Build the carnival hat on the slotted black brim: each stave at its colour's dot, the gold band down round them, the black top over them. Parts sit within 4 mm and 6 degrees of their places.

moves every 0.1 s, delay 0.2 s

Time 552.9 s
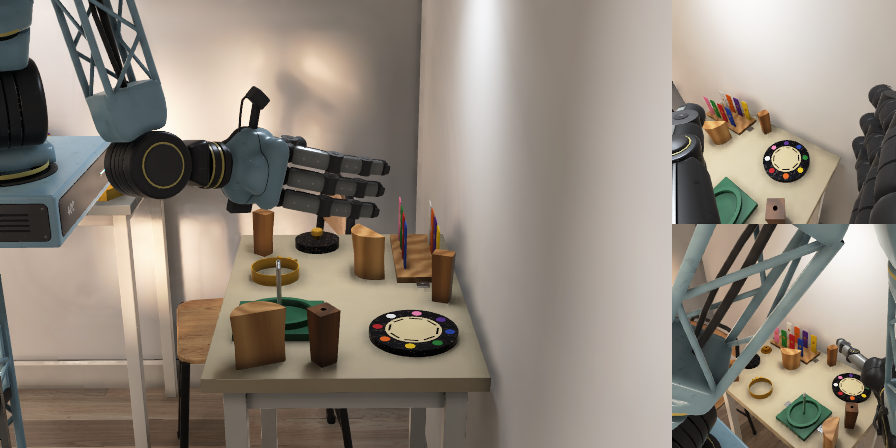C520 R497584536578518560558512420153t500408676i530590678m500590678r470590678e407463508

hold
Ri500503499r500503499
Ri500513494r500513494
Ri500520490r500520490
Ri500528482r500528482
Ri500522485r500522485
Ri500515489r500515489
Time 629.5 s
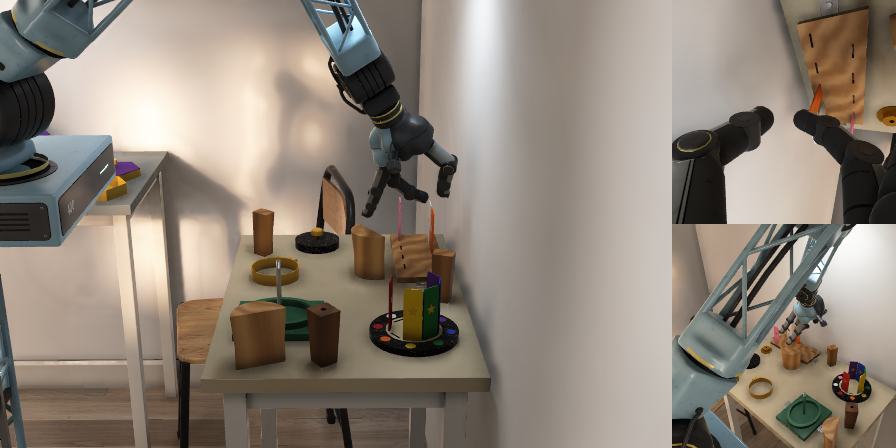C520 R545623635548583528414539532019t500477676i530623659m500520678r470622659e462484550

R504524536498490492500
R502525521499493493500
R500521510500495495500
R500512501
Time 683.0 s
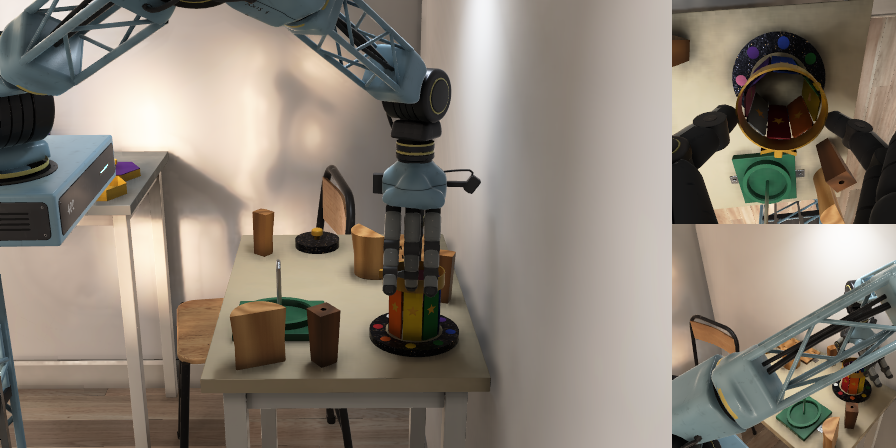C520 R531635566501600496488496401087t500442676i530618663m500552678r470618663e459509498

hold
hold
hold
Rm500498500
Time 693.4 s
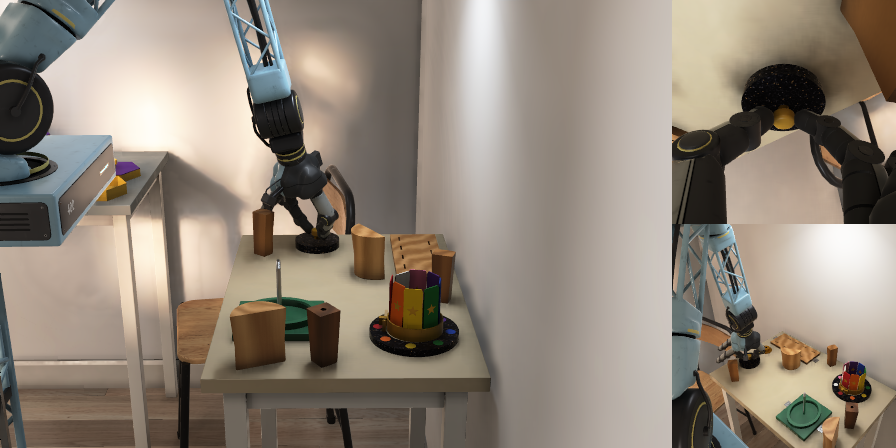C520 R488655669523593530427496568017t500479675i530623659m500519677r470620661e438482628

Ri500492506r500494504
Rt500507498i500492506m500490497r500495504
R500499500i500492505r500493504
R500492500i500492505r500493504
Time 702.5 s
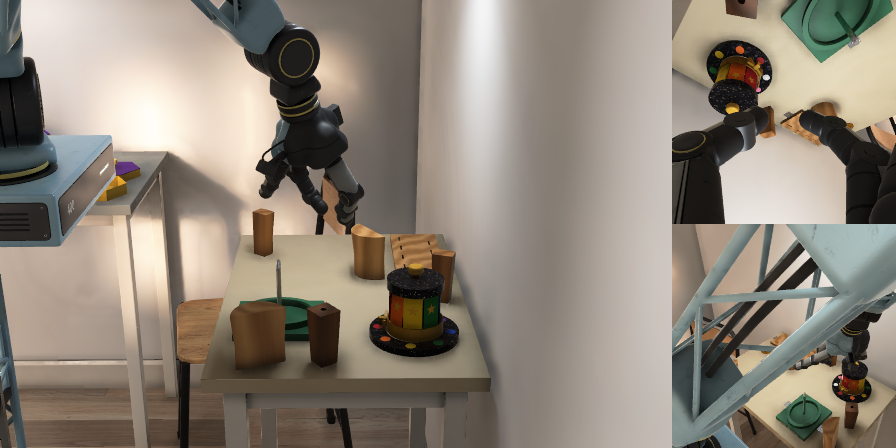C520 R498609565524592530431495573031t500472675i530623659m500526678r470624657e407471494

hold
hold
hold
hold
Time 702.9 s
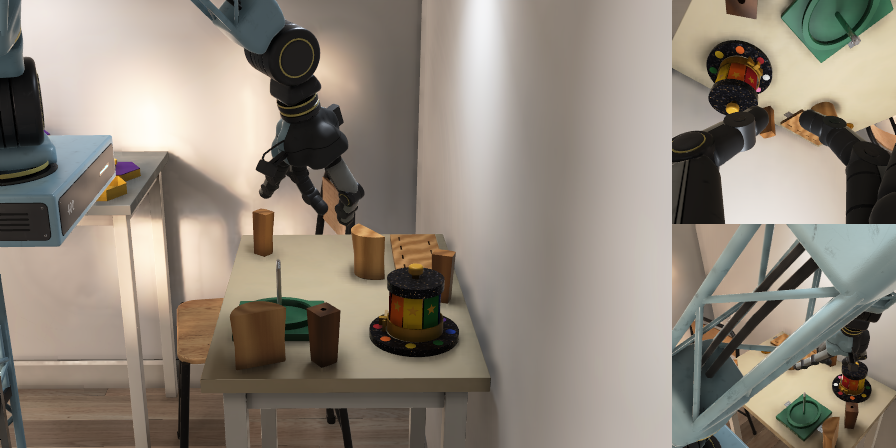C520 R498609565524592530431495573031t500472675i530623659m500526678r470624657e407471494

hold
hold
hold
hold
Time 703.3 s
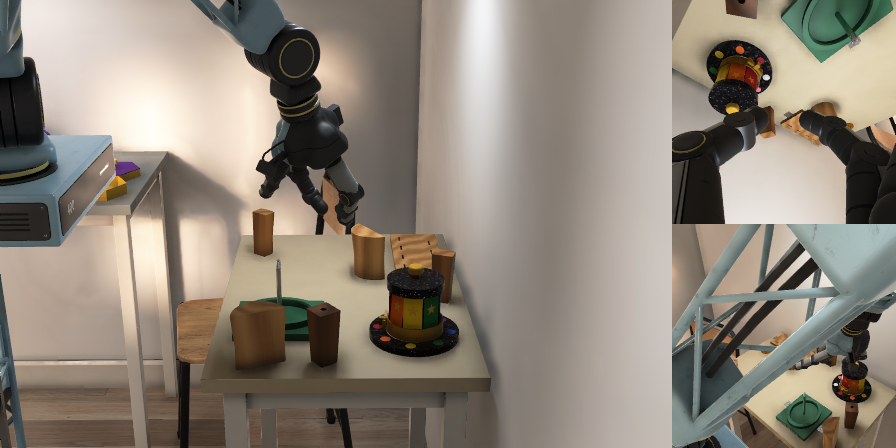C520 R498609565524592530431495573031t500472675i530623659m500526678r470624657e407471494

done
